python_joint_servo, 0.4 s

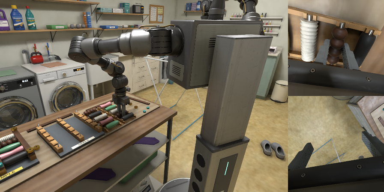R joints 135 33 -90 137 -76 44 -161, 339 -187 453, 0 0 -100, 0 100 0, 110. L joints 82 56 -123 122 -57 -24 -93, 350 363 38, 0 0 -100, -89 -45 0, 29. Torso joints 832. Base. Camera -610 589 582, 85 -34 -40, -36 -93 1
right.servo_j([2.365, 0.571, -1.575, 2.382, -1.328, 0.759, -2.804])
right.gripper.move(0.110)
left.servo_j([1.424, 0.974, -2.145, 2.124, -0.988, -0.420, -1.627])
left.gripper.move(0.029)
torso.move(0.832)
base.move(0.000, 0.000, 0.000)

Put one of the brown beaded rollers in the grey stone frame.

left.servo_j([1.439, 0.979, -2.143, 2.136, -1.002, -0.412, -1.616])
left.gripper.move(0.000)
